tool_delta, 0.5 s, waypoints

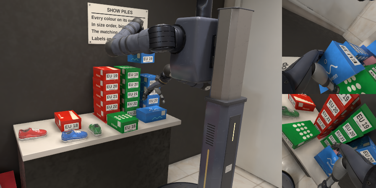R 90 362 1329, 8 100 4, -80 3 60, 96, tips 15 -25 115, 21 118 117, 4 119 117, -12 120 113, -28 115 94. L 2 100 1558, -32 91 27, -79 -9 -61, 96, tips 15 16 121, 21 -110 121, 5 -108 125, -12 -107 122, -28 -103 103. Base. Camera 508, 1 23 97, 100 -4 0

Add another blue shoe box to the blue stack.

R500500500500500500499t499500500i500500499m500501500r500499500l500501499 L519418561501499502498t497490502i500507504m500511502r500508502l500501500 B500500500
